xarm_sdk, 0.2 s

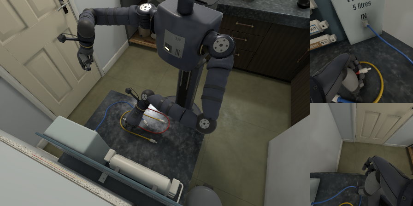R 491 -275 255, 34 38 -86, -4 -91 -42, 20, tips 17 23 106, 17 71 108, 6 44 74, -10 40 66, -21 39 59. L 494 -20 6, 12 -38 -92, -96 -29 -1, 2, tips 18 -34 106, 19 -57 108, 6 -45 63, -10 -42 56, -22 -42 51. Base. Camera 698 414 855, -40 -39 -83, -66 75 -4
right.set_servo_cartesian([491.4, -274.8, 254.9, -153.9, -17.2, -11.0])
right.set_gripper_position(174)
right.move_thumb(16.8, 22.7, 106.4)
right.move_index(16.8, 70.9, 107.6)
right.move_middle(6.4, 43.7, 74.3)
right.move_ring(-10.1, 40.3, 65.9)
right.move_little(-21.4, 38.5, 59.2)
left.set_servo_cartesian([494.3, -19.5, 6.5, -179.7, -23.8, -73.1])
left.set_gripper_position(19)
left.move_thumb(17.8, -33.7, 106.1)
left.move_index(19.2, -57.0, 108.1)
left.move_middle(6.3, -44.7, 63.2)
left.move_ring(-10.3, -41.8, 56.5)
left.move_little(-21.8, -41.5, 51.1)
base.move(0.0, 0.0, 0.0)

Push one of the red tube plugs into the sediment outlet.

right.set_servo_cartesian([491.2, -274.6, 255.1, -153.9, -17.2, -11.0])
right.set_gripper_position(175)
right.move_thumb(16.9, 22.9, 106.8)
right.move_index(16.7, 71.4, 107.6)
right.move_middle(6.4, 43.7, 73.8)
right.move_ring(-10.1, 40.1, 65.2)
right.move_little(-21.1, 38.5, 59.2)
left.set_servo_cartesian([496.6, -14.3, 27.4, -180.7, -24.1, -70.2])
left.set_gripper_position(0)
left.move_thumb(18.9, -47.7, 98.2)
left.move_index(21.9, -42.4, 99.7)
left.move_middle(6.3, -44.5, 63.6)
left.move_ring(-10.2, -43.7, 55.6)
left.move_little(-21.2, -40.8, 51.0)
